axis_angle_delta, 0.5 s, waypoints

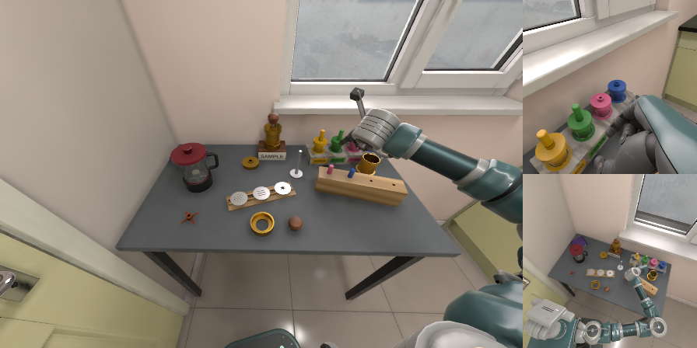R 568 -432 175, 63 10 -77, 17 -99 1, 16, tips 15 25 125, 15 68 125, 6 44 74, -9 40 66, -21 39 59. Base. Head -13 44. Camera 132 -24 518, 70 -16 -70, -22 -97 0

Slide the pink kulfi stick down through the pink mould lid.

position: -7.7 6.1 -3.5; rotation: 0.22 -0.08 -0.97 2.8; gripper: 1.6; thumb: 0.0 0.0 0.0; index: 0.0 0.0 0.0; middle: 0.0 0.0 0.0; ring: 0.0 0.0 0.0; little: -0.1 0.0 0.0
base: 0.0 0.0 0.0
